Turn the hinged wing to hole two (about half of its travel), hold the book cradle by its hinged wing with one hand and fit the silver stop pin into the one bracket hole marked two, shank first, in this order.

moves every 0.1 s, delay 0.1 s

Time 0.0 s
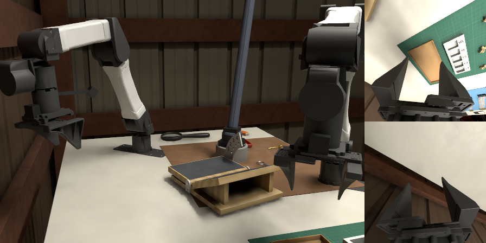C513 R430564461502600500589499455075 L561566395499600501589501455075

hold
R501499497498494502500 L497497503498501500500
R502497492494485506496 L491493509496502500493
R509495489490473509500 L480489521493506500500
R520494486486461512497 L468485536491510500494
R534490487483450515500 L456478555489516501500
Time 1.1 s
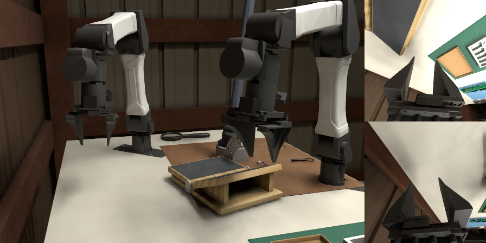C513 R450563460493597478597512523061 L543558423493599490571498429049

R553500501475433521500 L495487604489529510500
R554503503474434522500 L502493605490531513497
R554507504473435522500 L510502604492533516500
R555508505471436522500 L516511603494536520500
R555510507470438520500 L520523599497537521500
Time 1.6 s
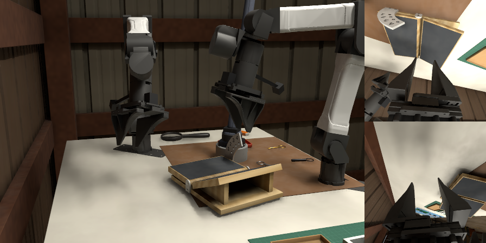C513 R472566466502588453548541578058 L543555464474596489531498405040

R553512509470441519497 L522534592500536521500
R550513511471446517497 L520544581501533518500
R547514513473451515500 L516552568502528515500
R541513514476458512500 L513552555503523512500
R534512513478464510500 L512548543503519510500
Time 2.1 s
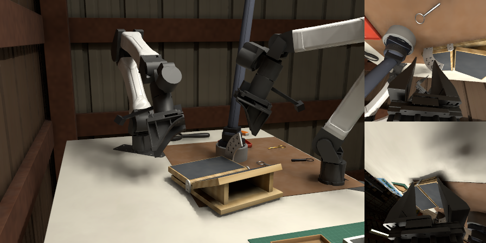C513 R487572473521577440495562578055 L554567490460591504490500400040

R527510512482471507500 L511539532503514508500
R520508509485478505500 L510530525503511507500
R514506506489485504500 L506521518503507506500
L502512512502504505500
hold
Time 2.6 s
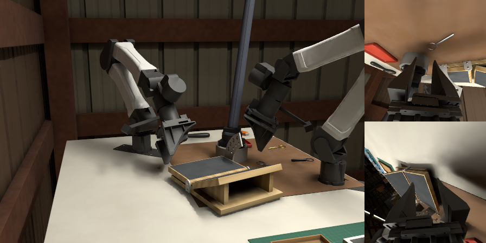C513 R495577479535570438468571563055 L560581499458590512472500404040

hold
hold
hold
R499500499
hold
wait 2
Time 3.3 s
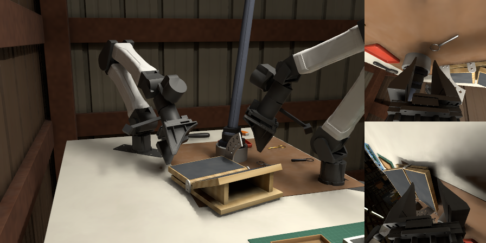C513 R497577478536569437466573560055 L559581501456589514471501404040

R511501496494496500500 L498505498499501501500
R521502492490494499500 L496509496498502500500
R522509487491494500500 L496514493497503499500
R518517483494496501500 L497518491496503497500
R511515479496499501500 L499521489496503496500
R507510477497501502497 L501522489496502496500
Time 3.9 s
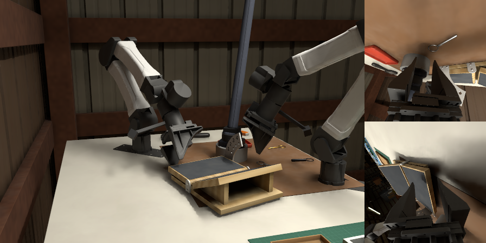C513 R501581477538568437462574556055 L558583499457589512471498404040

R504502480497501501497 L501519491497502496500
R502495485497502501496 L500516493
R501487492495501500500 L500514496499501498500
R501481497493500498491 L500513498
R504469496490500496500 L501513498
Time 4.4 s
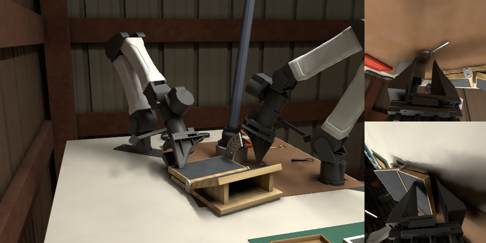C513 R501583473535568436461573556040 L558588496460591509470496405040

R505462495489500495492 L502513498499501499500
R505458491488501494500 L502512498
R506455486487501493493 L502510499
R507455483487501492500 L502508499500500499500
R509454482487501491475
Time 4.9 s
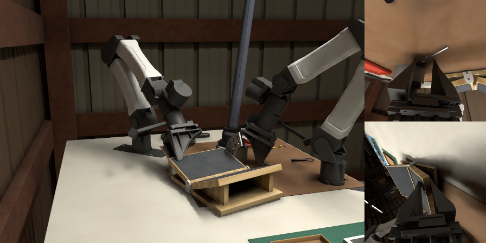C513 R501576473537562431464578551024 L559591496460591508469495405040

R509457482
R508472488492499496500
hold
hold
R505487494497499498500 L502509499499500498490
R504489494499499499500 L503510498498500497460
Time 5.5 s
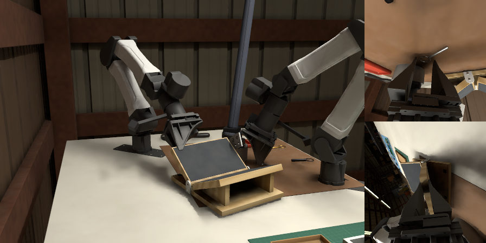C513 R502568469539554425470584545015 L559591496460591508470495405040

R503491495501499500500 L504511497
R502492496503500500500 L504511495497500496500
R501494497504500501500
R501496498505501501500 L503508497498500497500
R500497498 L498493506506502502500
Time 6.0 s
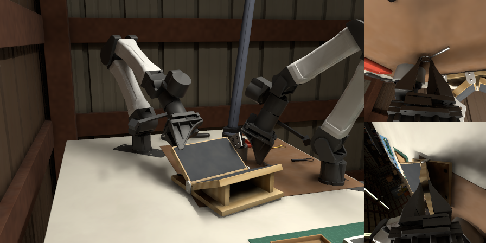C513 R502568469539556427469583547015 L559591497461592509469496405024

R500498499 L494476516513504507500
L493462523518508511500
L492449527522512515500
L492442527519519516500
L494442523513526515500
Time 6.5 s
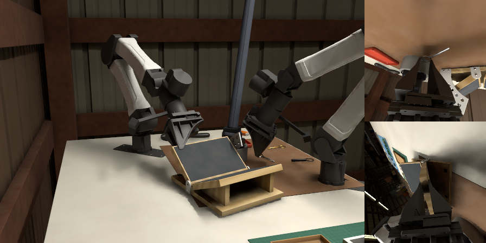C513 R502567469538557427468582548015 L558584500455586522465506406024

L497451512500536510500
L500463500488546506500
L503477487478557502500
L504488477472566498500
L506498470471573494500
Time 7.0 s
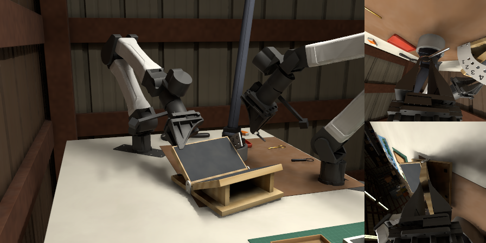C513 R502567469538557427468582548015 L555569503456581538435499424024

L508503469474579489500
L508506473481581486500
L508507478489581483500
L506508486498577482500
L505507492505570483500
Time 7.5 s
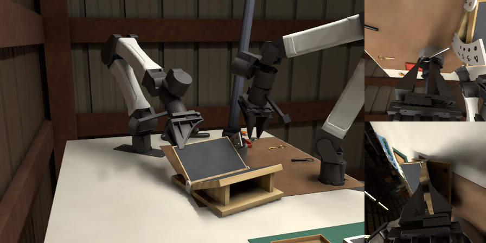C513 R502567469538557428468582548015 L554571493493595530401496487024

L501505497511560486500
L499504501514549489500
L498501503513536493500
hold
hold
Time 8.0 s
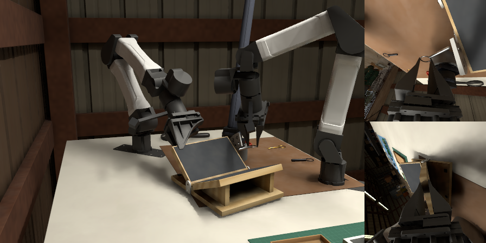C513 R502567469538557428468582548015 L554574490527591530411511544024

hold
hold
hold
hold
hold
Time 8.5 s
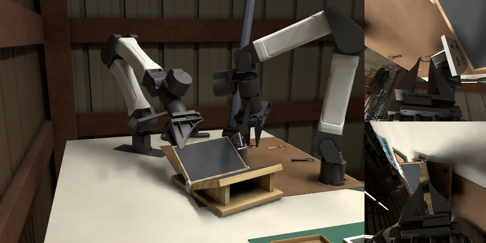C513 R502567469538557428468582548015 L554574491529591531415510551024

hold
L494494501504499503500
L492491500506499506500
L491489499507498507500
L490488498508499508500
hold
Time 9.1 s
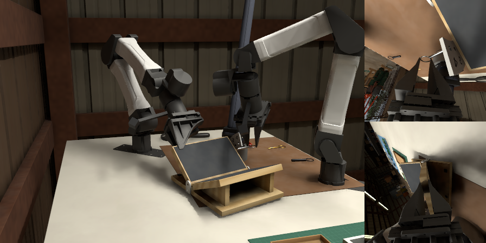C513 R502567469538557428468582548015 L553574490527590533414508550024

L494491501
L496494502504500504500
hold
hold
hold
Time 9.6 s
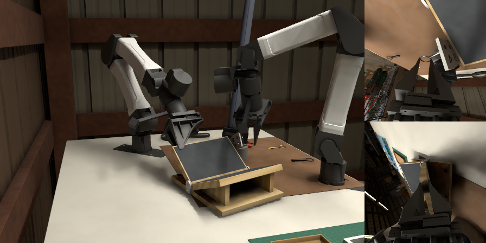C513 R502567469538557428468582548015 L552572490524590536414503550024

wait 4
L499500503502500499500
L500503504502500497500
L500504504
L500504504
hold
hold
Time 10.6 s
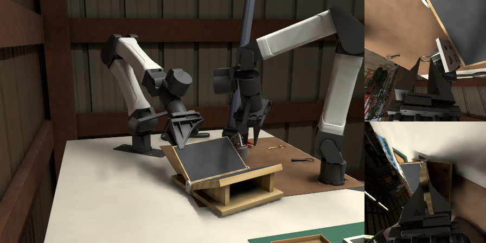C513 R502567469538557428468582548015 L552573490525590536414504550024

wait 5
L497500500502501501500
L493499497502501502500
L485498495501501504500
L476498492501499506500
L470498491500499507500
L467498488499500509500
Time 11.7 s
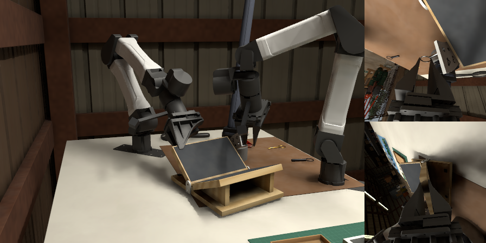C513 R502567469538557428468582548015 L551573490525589538414503550024

L469499488499500508500
L470499487
hold
hold
hold
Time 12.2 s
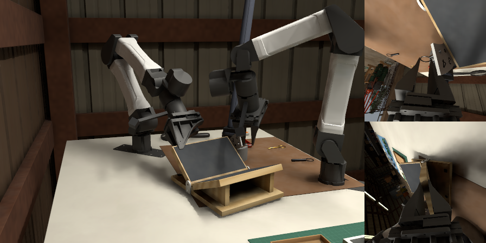C513 R502567469538557428468582548015 L550572490527587541413503549024

R500498500500500499500 L471502487
R500497501498500499500 L472502488
R500497501497500499500 L473502488
hold
R499497501497500499500 L474502489
hold
R499497501497500499500
R499497500
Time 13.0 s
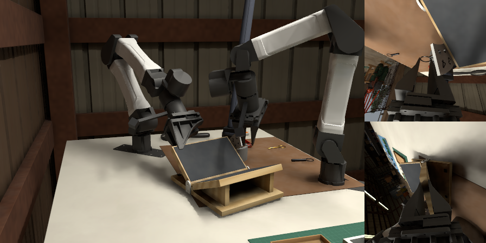C513 R503567469539557427468582547015 L550572489527587542413503550024

R499497500
hold
R500498500498500500500 L481499493498500506500
R500499500499500500500 L480499492499500505500
hold
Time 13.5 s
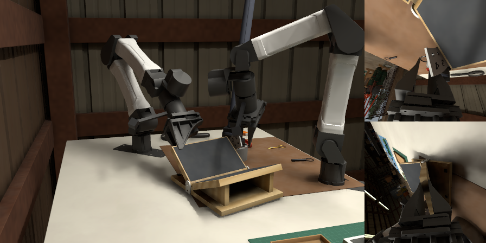C513 R502567469539557427468582547015 L547573488523589539413501550024

R500499500 L480499492
hold
hold
L490500496499500503500
L498499499500500501510
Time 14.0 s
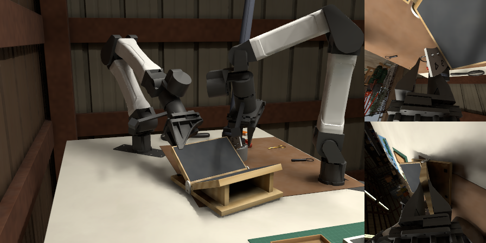C513 R502567469539557427468582547015 L547572488525588541413502550024

L500499500500500501508
hold
L501499500
L500500501499500501500
L500501503494500506500
L502503506489500511496
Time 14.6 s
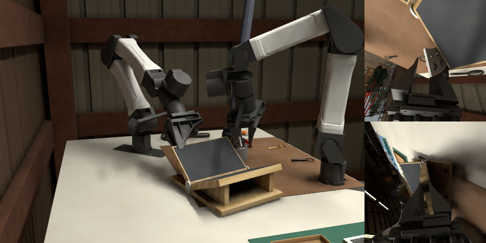C513 R502567469539557427468582547015 L547572488525588541413502550032

L507504510486504513500
L512504512487507513488
L505502506489506510500
L495501498
L483499490494501506500
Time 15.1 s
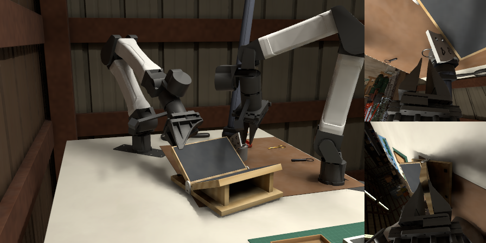C513 R502567469539557427468582547015 L551573492518593531417498556016

L474498485496500507500
L467498483496500508500
L461497482497500509500
L459497484497500510500
L455497482496500512500
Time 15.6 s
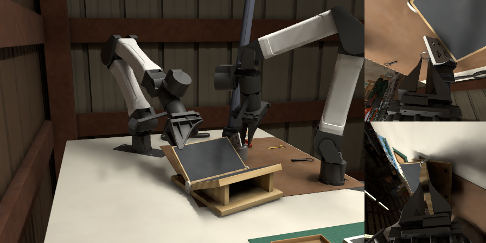C513 R502567469539557427468582547015 L548573490517594529417498555016

L455498481494500514500
L455498481
hold
hold
L476500485489501514522
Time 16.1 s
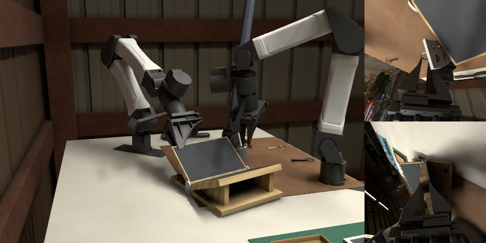C513 R502568469539557427468582547015 L548573490522592532416501554016

L493502488486501511500
L496502490480505514500
L503501494476509514500
L505502497476513514500
L504504497477515514500
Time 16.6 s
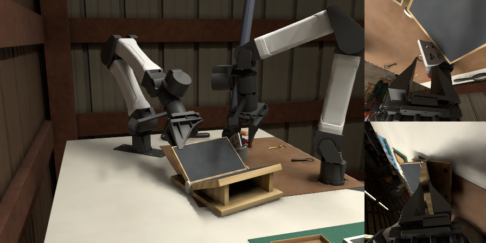C513 R502568469538557427468582547015 L546573489514596522419499558038

L501505494481514512500
L498504491485510509496
L495501487490505507500
L492499485494501506462
hold
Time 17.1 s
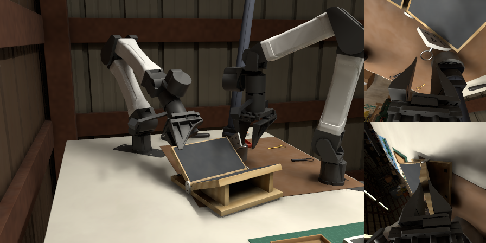C513 R502568469538557427468582547015 L548575489507600502428504569038

L496499490498499503500
hold
hold
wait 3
L491495497502501505500
L484491499505501507500
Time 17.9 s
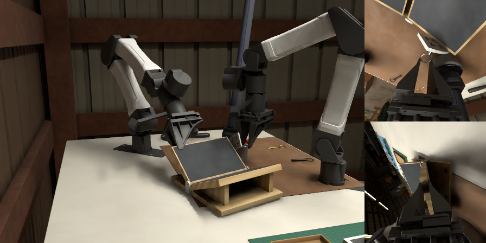C513 R502568469538557427468582547015 L547575487505600500428503569022

L478489497505502510500
L473488494504501512500
L469488491503502513500
L466488488502501514500
L465488487501501515500
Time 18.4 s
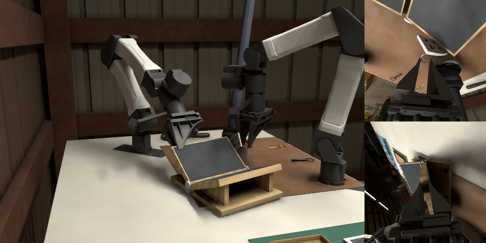C513 R502568469538557427468582547015 L546574488506600506428500569022

L465488487501501515500
L466488487501501515500
L467488487501501515500
hold
hold
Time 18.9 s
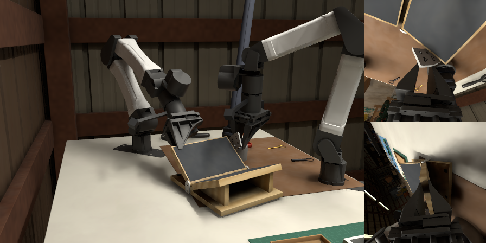C513 R502567469538557427468582547015 L542574485503599510428495569022

hold
L474488490497499513500
L473489488496499514500
L472489488
hold
L473489488495499514500
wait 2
L484493495497499508511
L493496500499500503518
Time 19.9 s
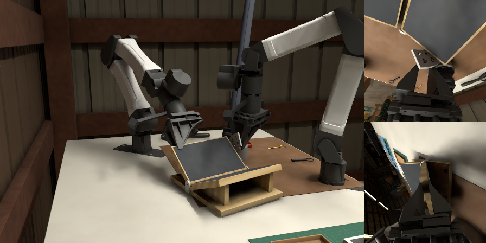C513 R502567469538557427468582547015 L542574485503599512429494570022

L496497502500500502500
R501499500499500499525 L503497506
L510492508502500498500
L518486509
L527476508
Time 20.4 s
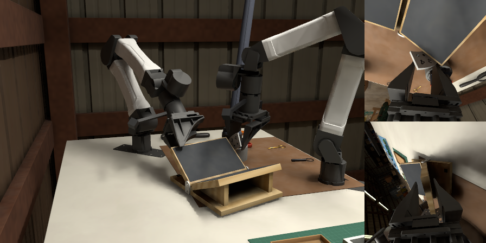C513 R502568469538557427468582547040 L541574485501599510429493570040

R500497501 L535465506503500500500
R493490511500500500500 L540457500503499501500
R484481520 L544456494503498502500
R469473523 L544462491
R455470522 L541472490501498499500
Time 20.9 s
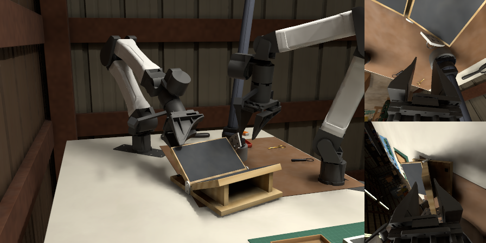C513 R502566470539555427469583546040 L549566486499599512430490571040

R449474516 L532481492
R453480513
R469491513
R486499513 L506494500501499499500
hold
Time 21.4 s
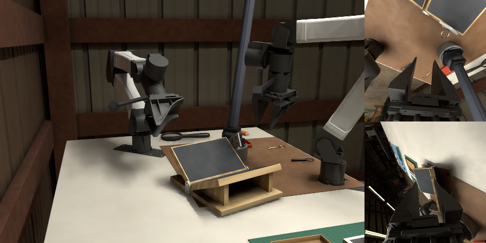C513 R486555474534552422473585545040 L559560483500599512429491570040

hold
hold
hold
hold
hold
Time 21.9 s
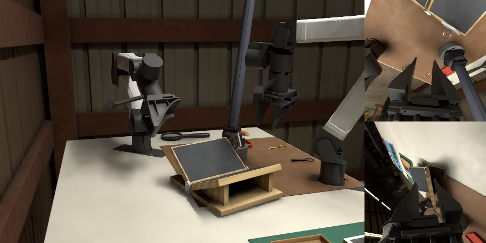C513 R485557476537557427468582548040 L559560482501599512429492570040

hold
hold
hold
hold
hold
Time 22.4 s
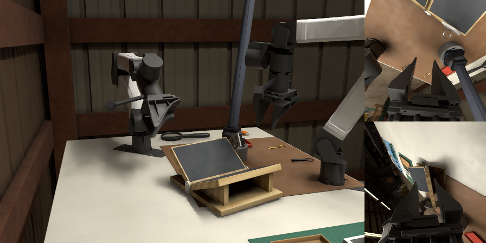C513 R485557476537557427468582548040 L559560482501599512429492570040

hold
hold
hold
hold
hold
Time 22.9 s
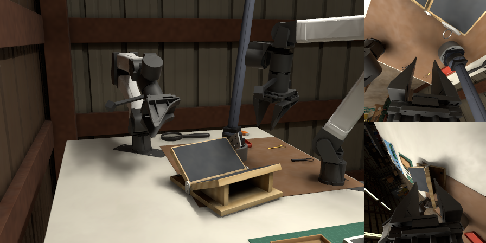C513 R485557476537557427468582548040 L559560482501599512429492570040

done
